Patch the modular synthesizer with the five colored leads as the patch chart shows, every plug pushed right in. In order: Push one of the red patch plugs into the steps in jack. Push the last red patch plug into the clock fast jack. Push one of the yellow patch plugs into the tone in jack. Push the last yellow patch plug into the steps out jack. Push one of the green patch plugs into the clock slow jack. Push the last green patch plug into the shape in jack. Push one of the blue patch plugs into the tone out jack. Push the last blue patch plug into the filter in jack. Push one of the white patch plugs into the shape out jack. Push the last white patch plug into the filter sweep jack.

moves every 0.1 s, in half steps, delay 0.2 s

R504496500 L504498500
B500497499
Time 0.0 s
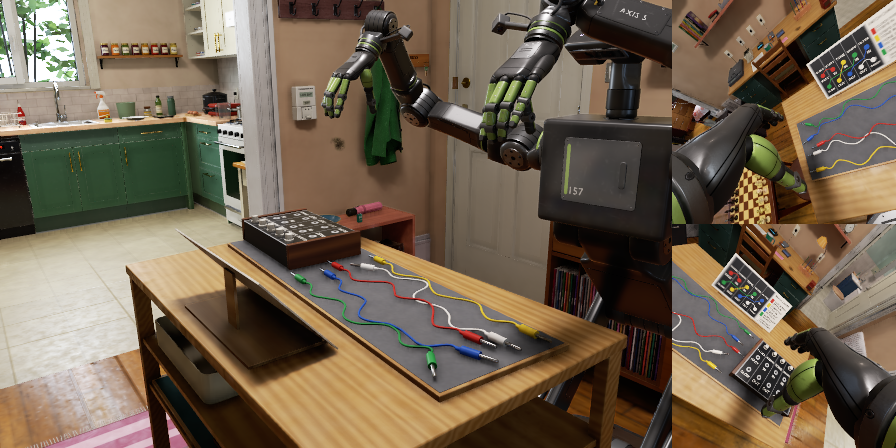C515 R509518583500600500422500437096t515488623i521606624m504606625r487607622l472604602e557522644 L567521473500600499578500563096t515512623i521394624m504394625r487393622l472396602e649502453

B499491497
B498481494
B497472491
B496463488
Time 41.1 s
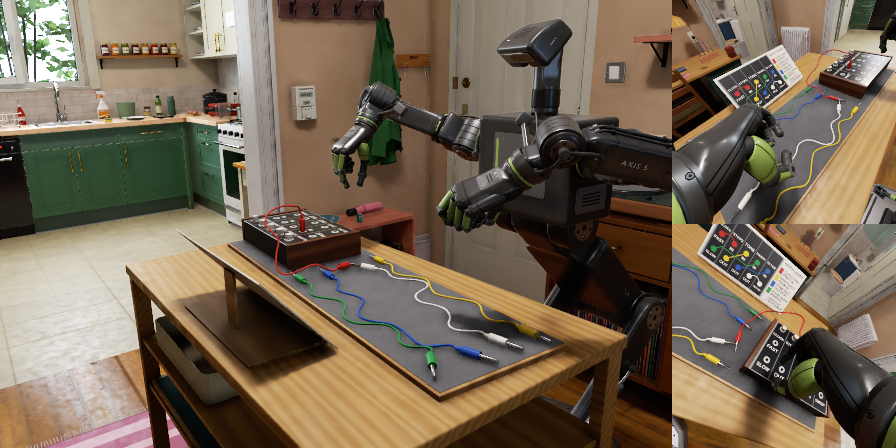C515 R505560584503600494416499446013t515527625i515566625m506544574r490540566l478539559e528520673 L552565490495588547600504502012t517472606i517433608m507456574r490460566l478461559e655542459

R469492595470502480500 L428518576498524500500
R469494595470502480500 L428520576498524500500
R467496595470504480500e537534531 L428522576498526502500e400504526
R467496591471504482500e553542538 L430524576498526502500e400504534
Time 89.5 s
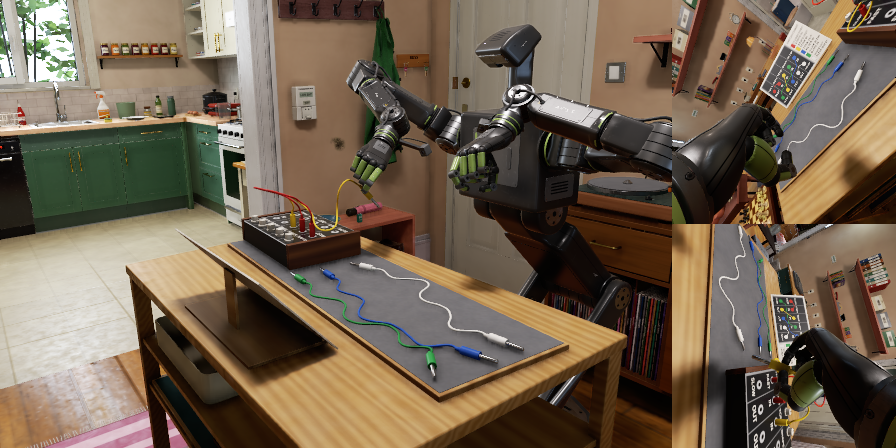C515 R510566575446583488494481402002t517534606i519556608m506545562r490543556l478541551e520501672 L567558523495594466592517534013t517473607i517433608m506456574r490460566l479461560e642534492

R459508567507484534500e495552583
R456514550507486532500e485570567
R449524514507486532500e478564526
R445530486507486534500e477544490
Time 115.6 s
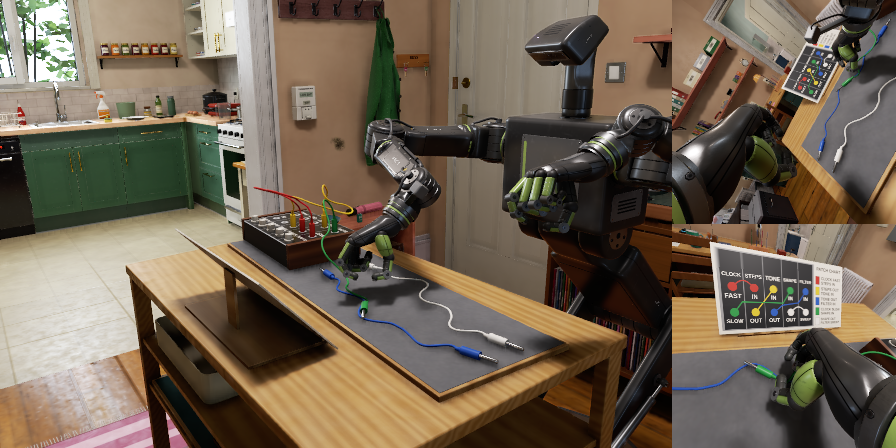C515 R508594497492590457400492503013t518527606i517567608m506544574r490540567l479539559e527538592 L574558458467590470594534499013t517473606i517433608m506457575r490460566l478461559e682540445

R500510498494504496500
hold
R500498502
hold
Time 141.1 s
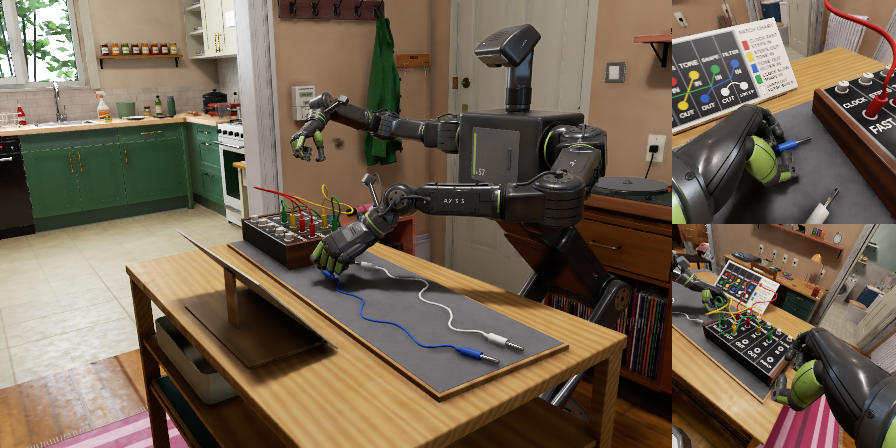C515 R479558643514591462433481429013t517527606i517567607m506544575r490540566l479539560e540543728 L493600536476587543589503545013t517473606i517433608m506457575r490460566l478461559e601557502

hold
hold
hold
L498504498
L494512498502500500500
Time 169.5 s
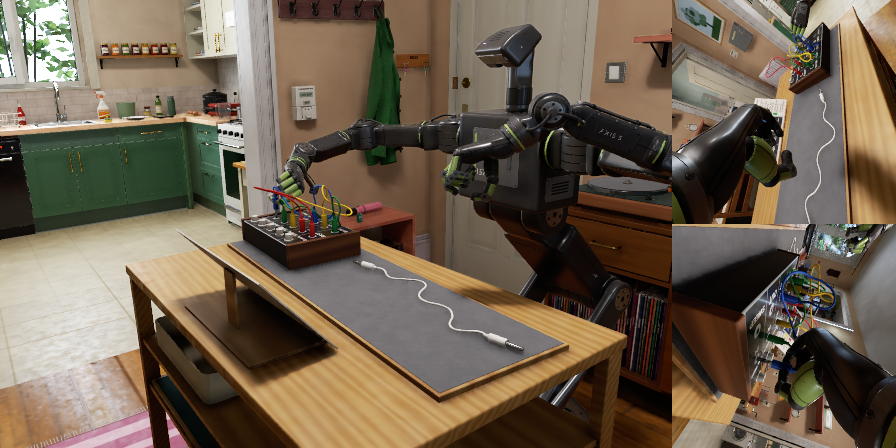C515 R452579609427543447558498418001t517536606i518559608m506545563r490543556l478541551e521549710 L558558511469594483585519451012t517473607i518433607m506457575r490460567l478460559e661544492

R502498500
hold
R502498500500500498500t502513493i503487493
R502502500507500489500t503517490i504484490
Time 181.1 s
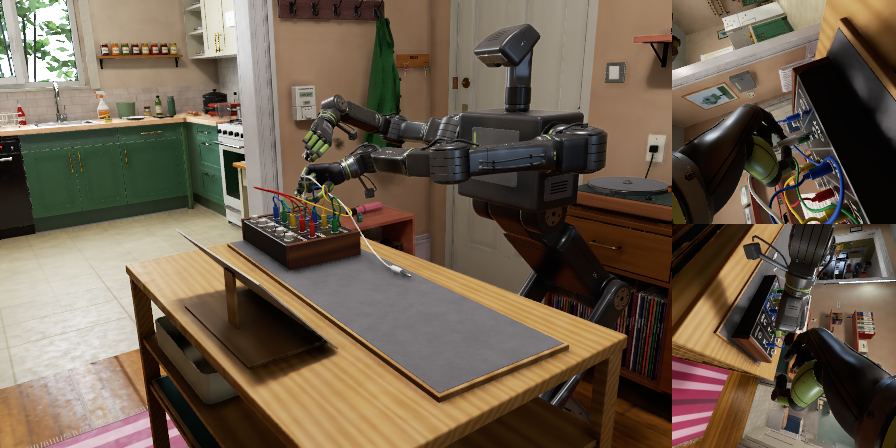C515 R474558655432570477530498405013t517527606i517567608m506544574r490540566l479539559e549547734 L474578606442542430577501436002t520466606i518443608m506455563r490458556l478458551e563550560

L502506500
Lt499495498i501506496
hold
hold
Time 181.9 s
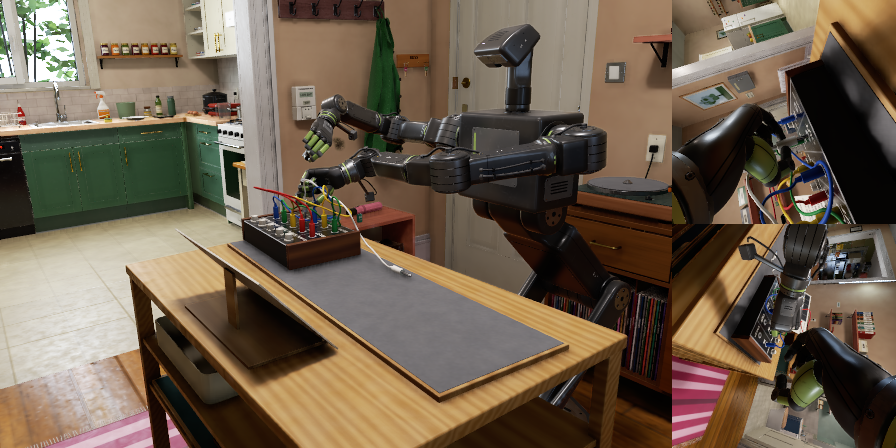C515 R474558655432570477530498405013t517527606i517567608m506544574r490540566l479539559e549547734 L474581606443545431577501436002t518466606i518443608m506455563r490458556l478458551e563553560

L502514498524500480500t501489495i502511494e500482494
L502516496525500482500t501487494i502513493
L502518498515500487500t502486492i503514491
L504524498506500494500t502483490i500517489
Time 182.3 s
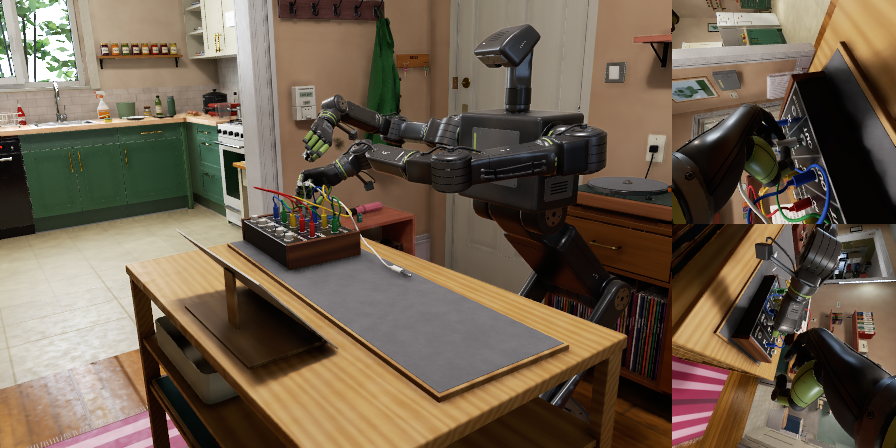C515 R474558655432570477530498405013t517527606i517567608m506544574r490540566l479539559e549547734 L474583606451564441577501437002t518466606i519443608m506455563r490458556l478458551e563551558

L502528494t504482490i500518488
L497532492
L495534492
L495534490
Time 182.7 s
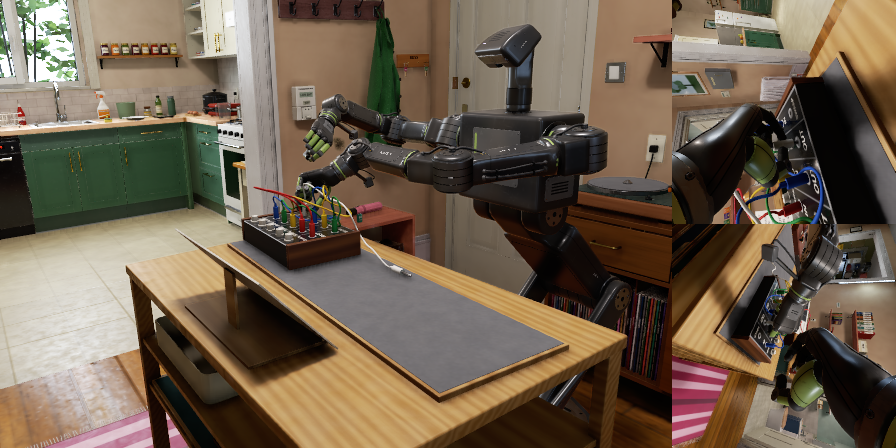C515 R474558655432569477530498405013t517527606i517567608m506544574r490540566l479539559e549547734 L474586607454571446577502436002t514465605i519442608m506455563r490457556l478458551e563552558

L493530491
L493528491
L493528491
L493526491
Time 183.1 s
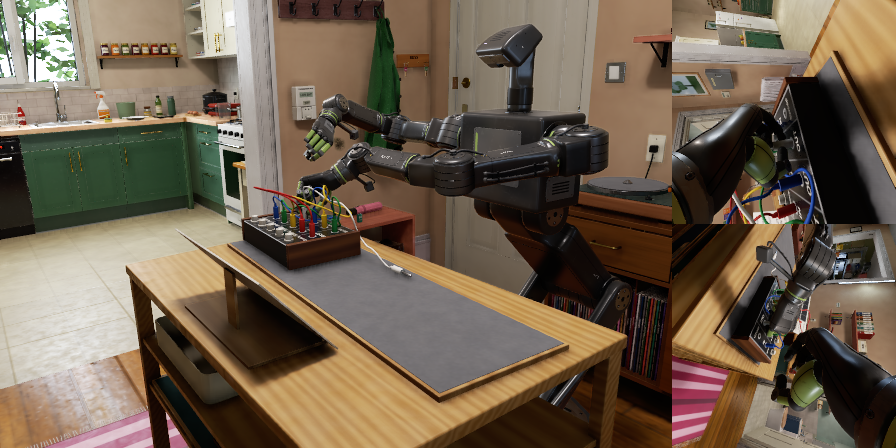C515 R475558655432569477530498405013t517527606i517567608m506544574r490540566l479539559e549547734 L474588607454571446577502436002t514465605i518442608m506455563r490457556l478458551e563554558

L495512492
L498498496
L498496496
L500496496
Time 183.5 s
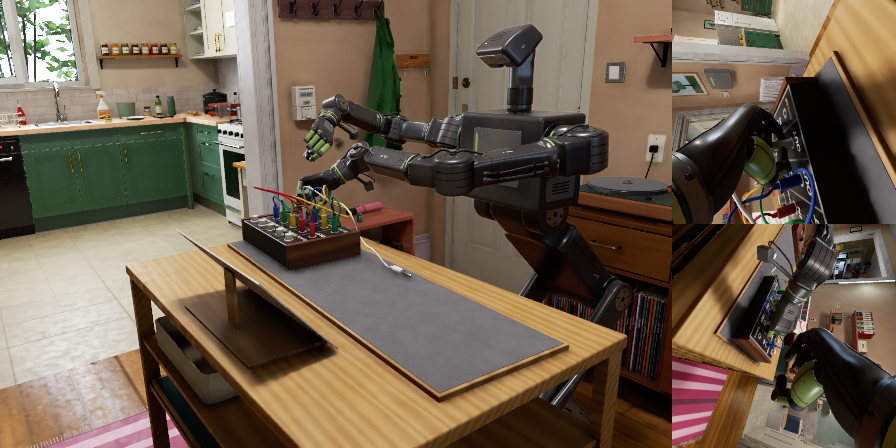C515 R474558655432569477530498405013t517527606i517567608m506544574r490540566l479539559e549547734 L474588607454571447577501436002t514465605i518442608m506455563r490457556l478458551e563554558

hold
hold
Lt505484491i504516489m500500501r500500501
L502498498t504493497i502507494m500501505r500500503l500500502
Lt503503501i500495498m500501506r500502508l501503505
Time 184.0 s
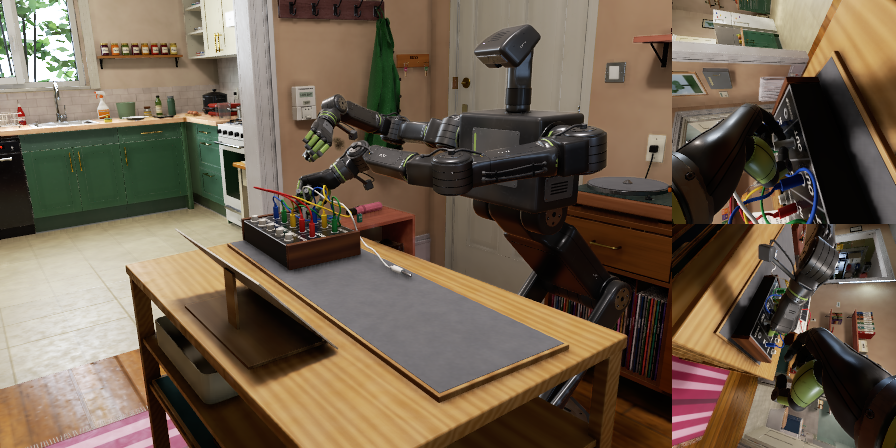C515 R474558655432570477530498405013t517527606i517567608m506544574r490540566l479539559e549547734 L474587607455571446577501436002t515466606i518443609m506455563r490457556l478458551e563553558

Lt502506500i499491499m500502507r500501506l501503507
Lt502507501i498490500m500500505r500501504
L502498498t501506501i499494501m500500505r500500504l500500504
L506486502t500502501m500500505r500500504l500500502
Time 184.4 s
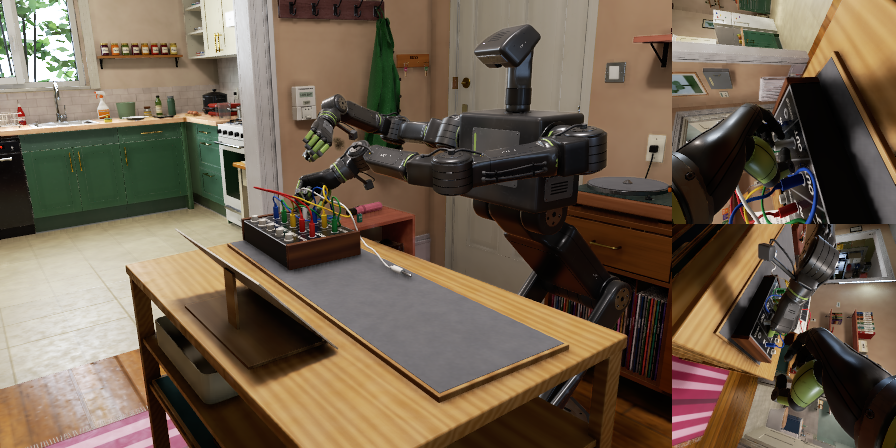C515 R474558655432570477530498405013t517527606i517567608m506544574r490540566l479539559e549547734 L474587607455571446577501436008t517469606i518437607m506457569r490459562l479461557e563553558

L515470509m500500506r500500505e496468504
L530454522i500501500m500500505r500501504e498450500
L545444531502498500500m500500501r500501501e498452502
L563438535508494499500r500500499e502444498
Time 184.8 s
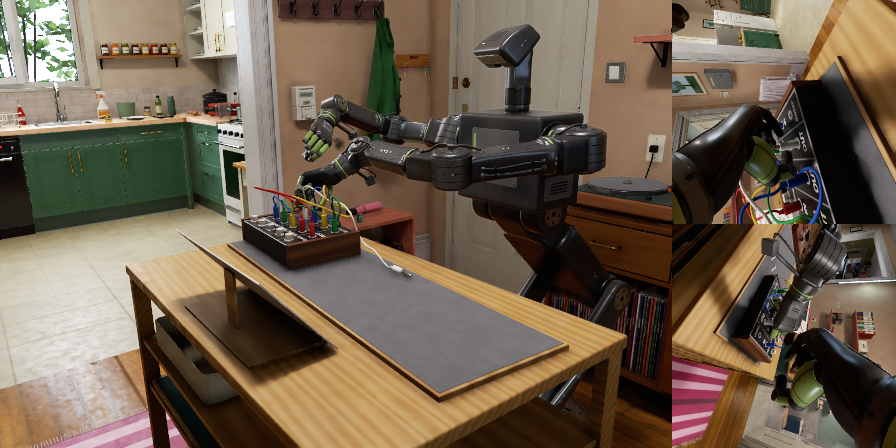C515 R473558654432570477530498405013t517527606i517567608m506544574r490540566l479539559e549547734 L476584608455571446577501437013t517473607i517433608m506457575r490459567l478461559e563551558

R506496498 L576434528514490499500r500500498e505430490
R515498481498506494500 L583446489520486498500m500500499e515434457
R527496460495510488500 L582458449526482498500r500500499e526444424
R539496437495514482500 L576470422528482496500e533470407
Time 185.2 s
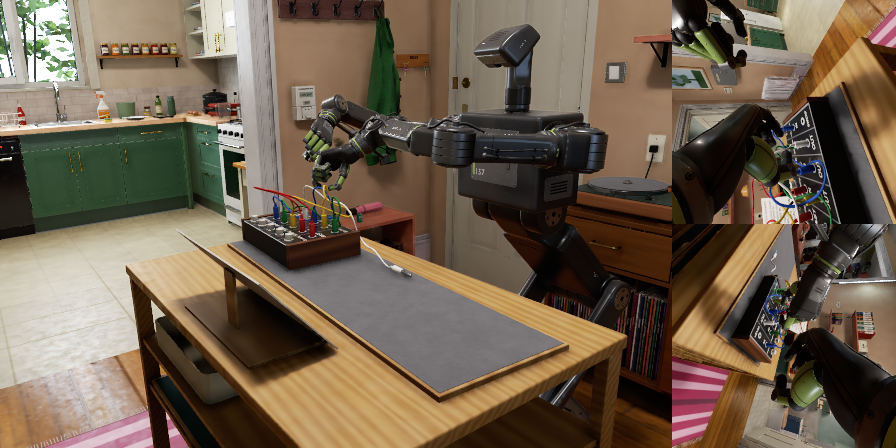C515 R475558654433570478529497404013t517527606i517567608m506544574r490540566l479539559e549547734 L492570614458576450581506442012t517473607i517434608m506457575r490460567l478461559e564534552

R546496424492518479500 L571476410528482496500e536504403
R550498420492520477500 L567482404528480496500
R552498422492520475500 L565484405526480496500
R552498422490520475500 L563484403526480496500
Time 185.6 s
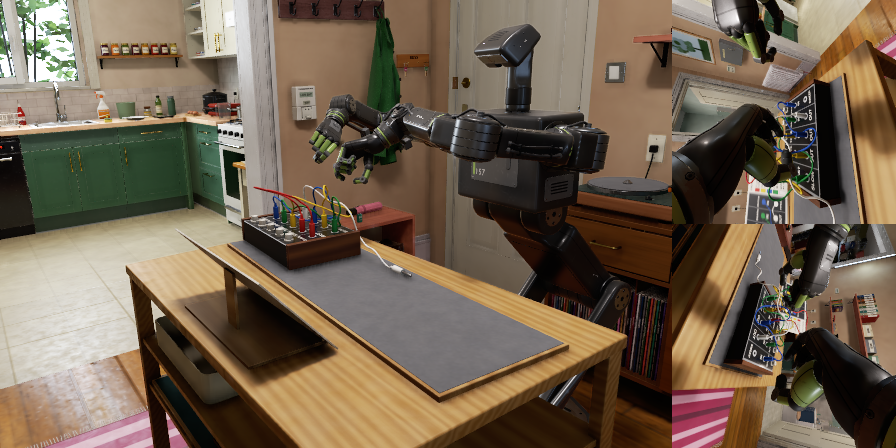C515 R482558641440577481518489402013t517527606i517567608m506544574r490540566l479539559e545545732 L506565598465585460587515453012t517473607i517434608m506457574r490460566l478461559e570531536

R552496422490520477500 L563486403528480498500
R552498420490520477500 L562488399528480498500e583520409
R550498420492520475500 L562488399526482496500
R548500420492520475500 L560488399526482496500
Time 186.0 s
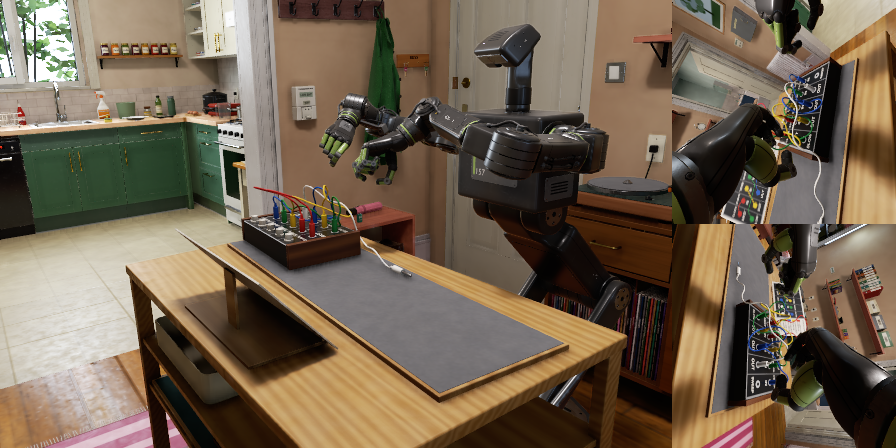C515 R493558623452586483500481402013t517527606i517567608m506544574r490540566l479539559e536540725 L519563578471592474593521470012t517473607i517434608m506457574r490460566l478461559e583537516

R548500422490520477500e453466442 L558488401528482498500
R548500422490522477500 L556488399528482498500
R548500422492522477500 L558488399526482498500
R548502420492520477500 L558490399526482496500
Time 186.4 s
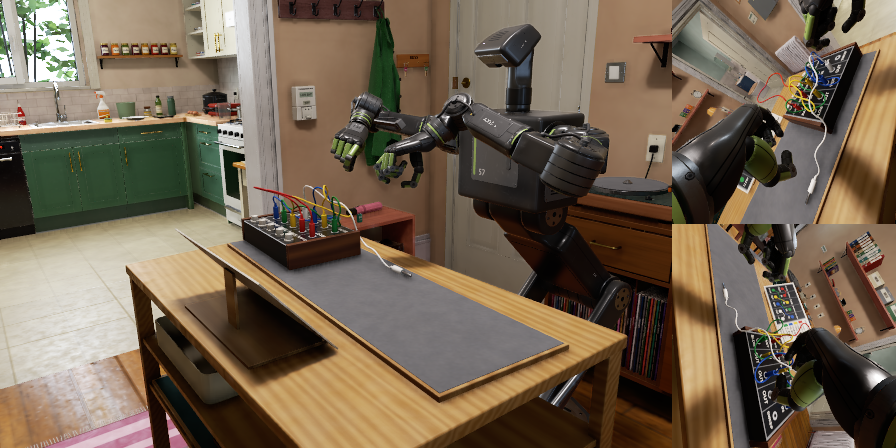C515 R503559606465592483482476405013t517527606i517567608m506544574r490540566l479539559e525533714 L532561557475596489596524487012t517473607i517434608m506457574r490460566l478461559e605541499

R546502420490520477500 L556490399526482496500
R544502422490520477500e467476414 L556490399526482498500e623506484
R544504422490520477500e473478408 L555490403526482498500e618500493
R542504422492522477500e476482406 L546492422522484498500
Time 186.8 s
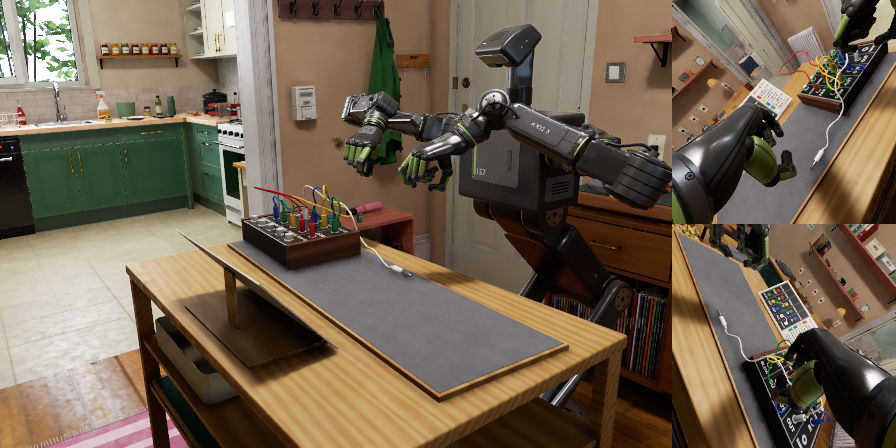C515 R515560586481596480462474411013t517527606i517567608m506544574r490540566l479539559e514526691 L545559533478597507597522507012t517473607i517434608m506457574r490460566l478461559e638546490

R540508421492522477500e480490403 L532494443516488499500
R536512419490520477500e486496405 L516496471508494499500
R530518421490520477500
R514532429490520477500 L500498504500500500500
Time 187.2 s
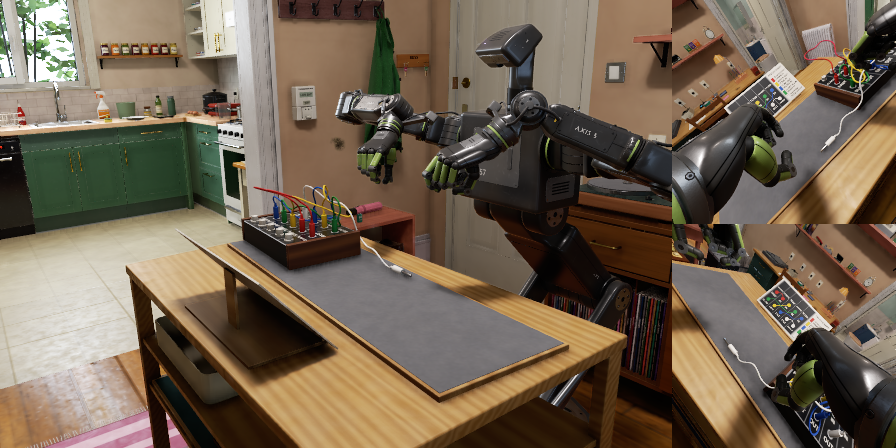C515 R523561570493597477446477419013t517527606i517567608m506544574r490540566l479539559e510523675 L552558520478596517597519518012t517473607i517434608m506457574r490460566l478461559e651546490

R499548438490520477500
R490564451490520477500
R489576461490520477500e493560466 L500496504
R493584468490520477500e496562472
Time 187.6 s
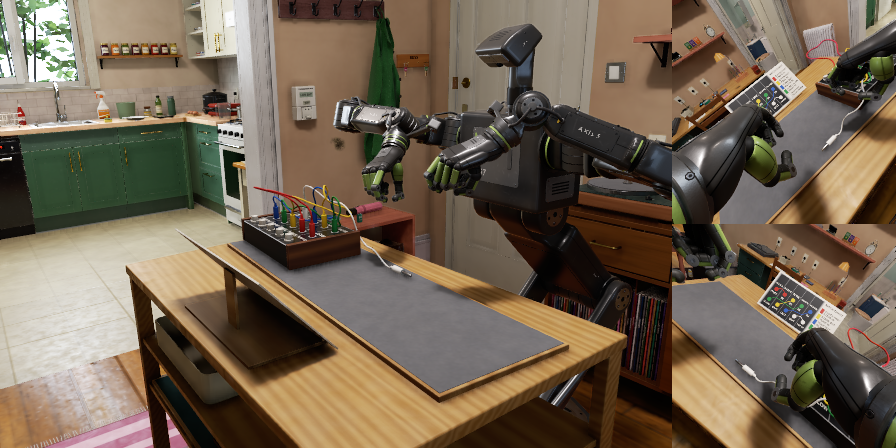C515 R525570554507595470431483429013t517527606i517567608m506544574r490540566l479539559e508528658 L552558520478596517597519518012t517473607i517434608m506457574r490460566l478461559e653546491

R500584472488520479500e498564476
R504576478490520479500
R507562483492518479500
R505546488493514485500
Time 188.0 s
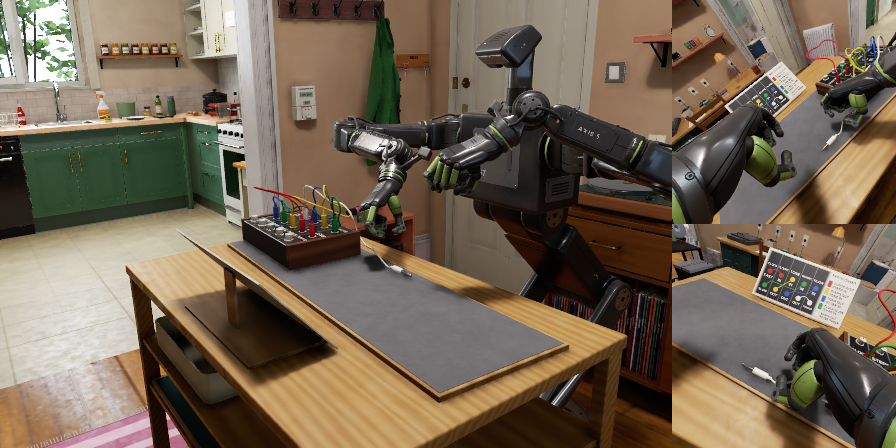C515 R525588546518591462419491441013t517527606i517567608m506544574r490540566l479539559e507541652 L552558520478596517597519518012t517473607i517434608m506457574r490460566l478461559e652546491

R505532492495508492500
R504516498498504496500
hold
hold
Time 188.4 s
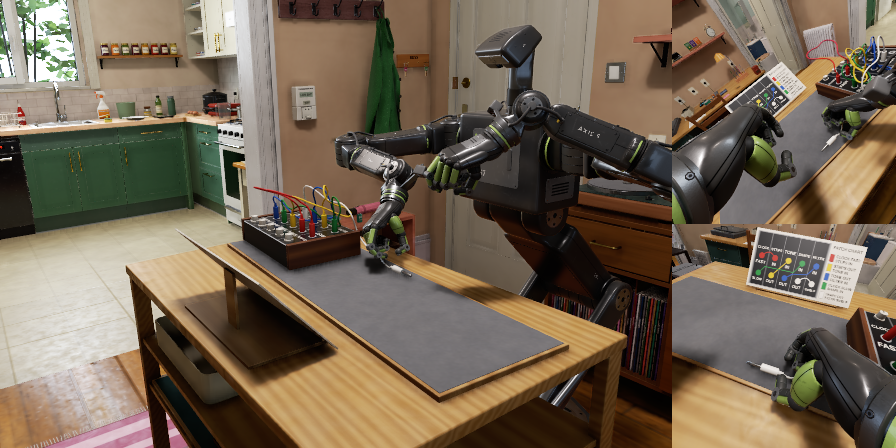C515 R526598543523587456414498449013t517527606i517567608m506544574r490540566l479539559e508551649 L552558520478596517597519518012t517473607i517434608m506457574r490460566l478461559e652546490

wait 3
L500498504
R498498504 L498498506
R498498506
hold
hold
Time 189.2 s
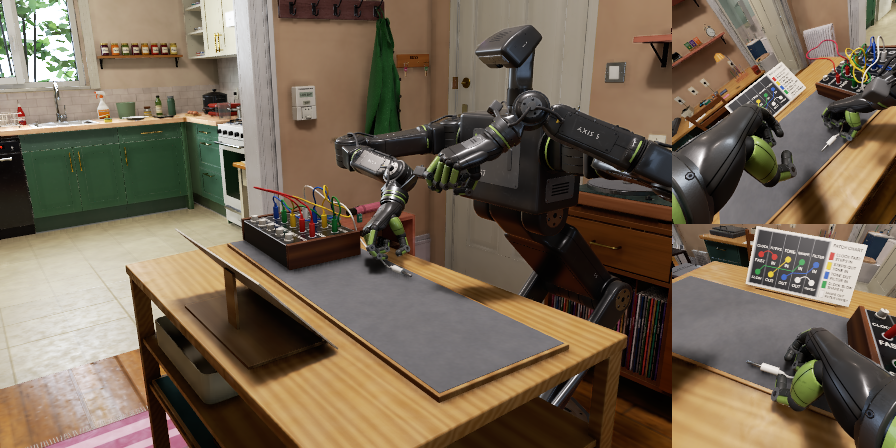C515 R526598543523587456414498449013t517527606i517567608m506544574r490540566l479539559e508552649 L552558520478596517597519518012t517473607i517434608m506457574r490460566l478461559e652546490

hold
R506502494
R509508487500498500500
R509516485
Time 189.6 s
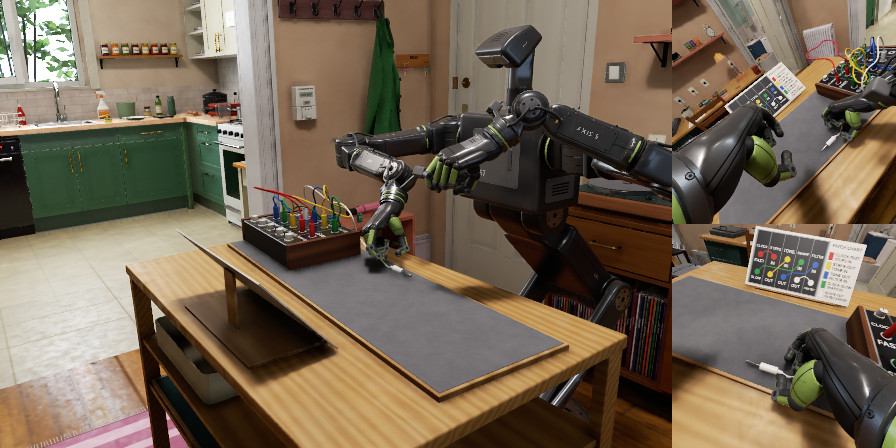C515 R525598544524587456414498449013t517527606i517567608m506544574r490540566l479539559e508552649 L552558521478596517597519518012t517473607i517434608m506457574r490460566l478461559e652546490

R507520487498498500500
R505520492
R504516498498498500500t501505500i501495500e502504496
R502512502e502500496
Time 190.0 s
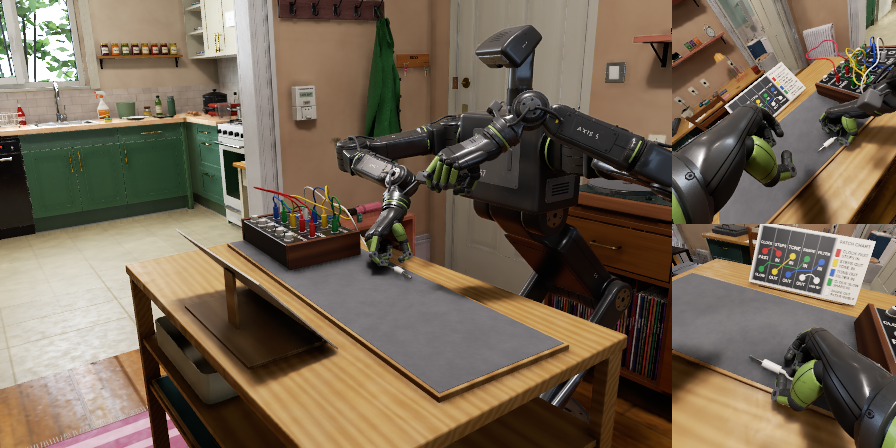C515 R527601540524587456415498448013t517527606i517567608m506544574r490540566l479539559e509555646 L552558520478596517597519518012t517473607i517434608m506457574r490460566l478461559e652546490

R500508502t500504500i501495500e502504498
Rt500502500i501494500e502506498
Ri500499500
Rt500502500
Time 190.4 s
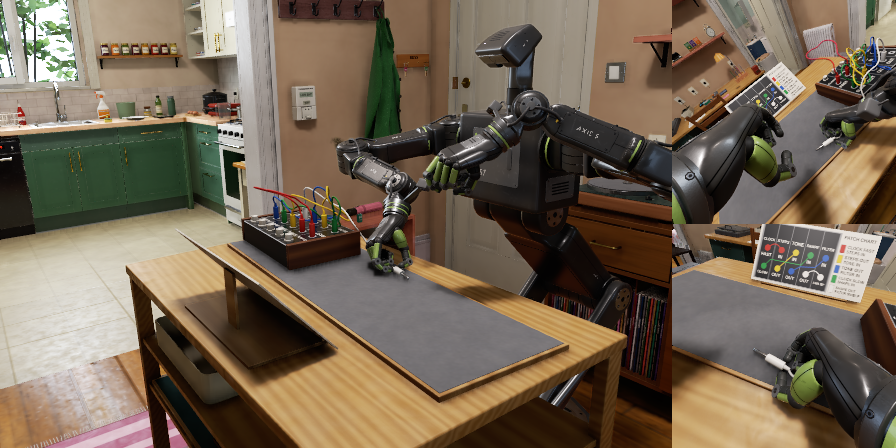C515 R527605540525586456415497447006t518531606i518562608m506543574r490540566l479539559e509556645 L552558521478596517597519518012t517473607i517434608m506457574r490460566l478461559e652546490

Rt499503500
Rt499504500
hold
Rt500503500
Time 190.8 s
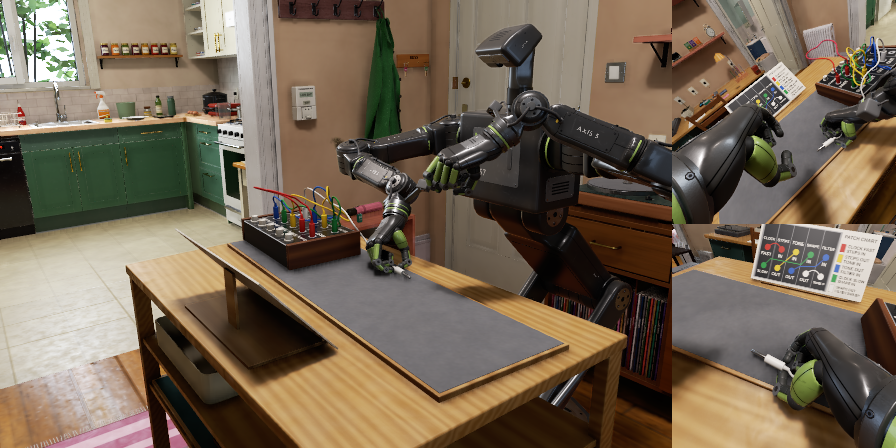C515 R528605540525586456415497447004t518533607i518561608m506543574r490540566l479539559e509556645 L552558521478596517597519518012t517473607i517434608m506457574r490460566l478461559e652546490

hold
Rt500499500
Rt500502498i500495498m500500499r500500499l500500499
Rt500506495i501490495m500500497r500500497l500500497
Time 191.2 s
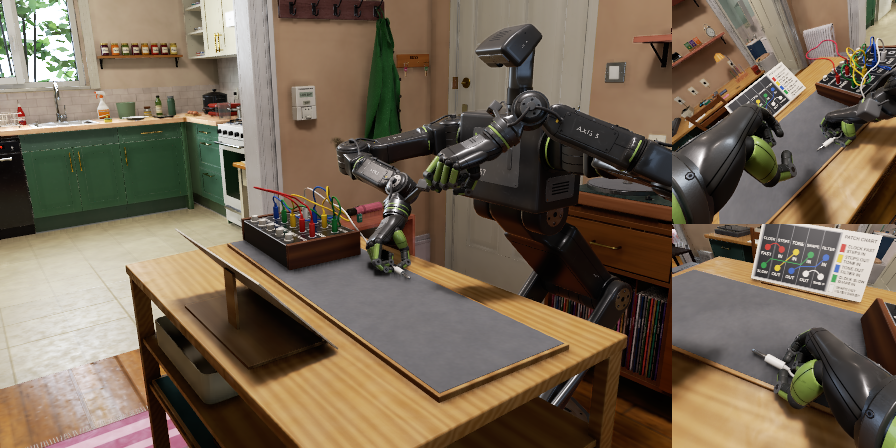C515 R528605540525586456415497447002t518536607i518562608m506543574r490540566l479539559e509556645 L552558521478596517597519518012t517473607i517434608m506457574r490460566l478461559e652546490

Rl501500497
Rt500503498i501495498m500500497r500500497
Rm500500497r500500497l501501498
Rt501504498m500500497l501501498
